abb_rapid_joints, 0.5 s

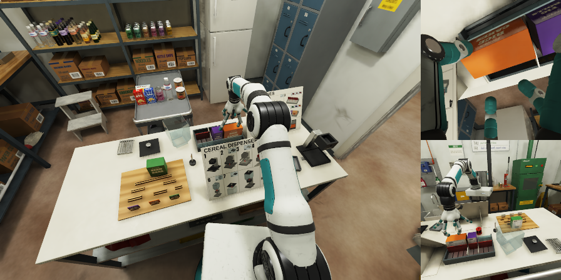R joints -10 55 56 -6 67 -17, 769 97 183, 5 -9 -99, 88 48 0, 79, tips 0 -48 147, 111 -36 131, 28 38 146, -28 38 146, -111 -36 131. Torso joints 771. Base. Camera 22 192 854, 65 4 -76, 7 -100 0
MoveAbsJ [-9.7,55.3,56.0,-6.1,66.6,-16.6], vmax, fine, tool0;
g_MoveTo 79.1;
Set_thumb [0.0,-47.6,146.7];
Set_index [111.4,-36.0,130.6];
Set_middle [28.1,38.4,146.4];
Set_ring [-28.1,38.3,146.4];
Set_little [-111.0,-35.9,131.0];
Set_torso [770.9];
Set_base [0.0,0.0,0.0];

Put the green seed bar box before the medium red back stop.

MoveAbsJ [-18.7,41.5,75.9,-9.7,61.7,-2.4], vmax, fine, tool0;
g_MoveTo 79.3;
Set_thumb [0.0,-47.8,146.7];
Set_index [113.6,-36.8,128.4];
Set_middle [28.3,38.6,146.4];
Set_ring [-27.8,37.6,146.3];
Set_little [-113.1,-36.6,128.8];
Set_base [0.1,-0.1,0.0];
